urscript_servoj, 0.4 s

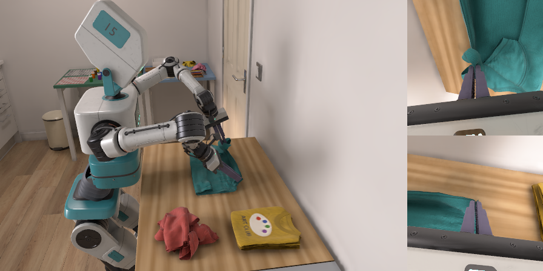R joints 110 24 -130 120 -141 66 118, 536 -110 49, 73 -1 -69, -1 -100 0, 4. L joints 114 31 -117 105 -97 72 -13, 529 163 88, 35 13 -93, -93 -3 -36, 4. Torso joints 270. Base. Camera 253 -1233 795, 11 90 -43, 99 -14 -2
servoj([1.9235, 0.4144, -2.2632, 2.0987, -2.4553, 1.1547, 2.0518]) # right
rq_move(247) # right
servoj([1.9836, 0.5360, -2.0439, 1.8295, -1.6843, 1.2551, -0.2255]) # left
rq_move(247) # left
set_torso([0.270])
set_base([0.000, 0.000, 0.0000])

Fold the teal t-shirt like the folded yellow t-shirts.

servoj([1.8529, 0.3868, -2.2963, 2.1738, -2.6620, 1.3189, 2.1968]) # right
rq_move(255) # right
servoj([1.9948, 0.5556, -2.0761, 1.9974, -1.8103, 1.2640, 0.1129]) # left
rq_move(243) # left
